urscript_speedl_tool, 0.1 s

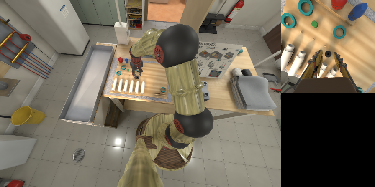R -30 742 493, 0 100 0, 89 0 46, 41. Base. Camera 794, 0 92 38, 100 0 0

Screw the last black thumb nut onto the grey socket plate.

speedl(in_tool([0.002, 0.007, 0.060, 0.00, 0.00, 0.00]), a=5)
rq_move(175)
set_base([0.000, 0.000, 0.00])
